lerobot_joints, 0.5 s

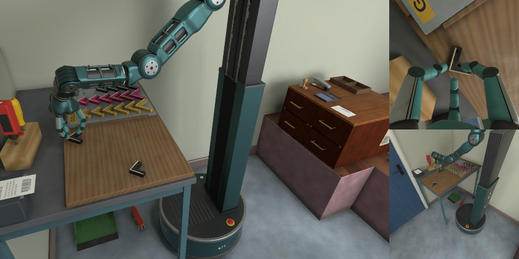R joints -10 43 53 -38 -82 -109, 627 31 917, 0 0 -100, -50 87 0, 34, tips 0 -25 153, 23 13 153, -22 13 153. Torso joints 751. Base. Camera 559 945 1487, -37 -75 -55, -91 40 6
{"j1.pos": -10.3, "j2.pos": 42.7, "j3.pos": 52.7, "j4.pos": -37.8, "j5.pos": -81.9, "j6.pos": -108.9, "grip.pos": 23, "thumb_x.pos": 0.0, "thumb_y.pos": -25.0, "thumb_z.pos": 152.5, "index_x.pos": 22.6, "index_y.pos": 13.0, "index_z.pos": 152.9, "middle_x.pos": -22.0, "middle_y.pos": 12.7, "middle_z.pos": 152.7, "t1.pos": 750.9, "forward.pos": 0.0, "left.pos": 0.0, "turn_left.pos": 0.0}

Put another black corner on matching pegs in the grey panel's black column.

{"j1.pos": -10.2, "j2.pos": 42.8, "j3.pos": 50.6, "j4.pos": -38.0, "j5.pos": -80.3, "j6.pos": -107.7, "grip.pos": 21, "thumb_x.pos": 0.0, "thumb_y.pos": -22.0, "thumb_z.pos": 152.5, "index_x.pos": 19.6, "index_y.pos": 11.0, "index_z.pos": 152.9, "middle_x.pos": -19.0, "middle_y.pos": 10.7, "middle_z.pos": 152.7, "t1.pos": 750.9, "forward.pos": 0.0, "left.pos": 0.0, "turn_left.pos": 0.0}
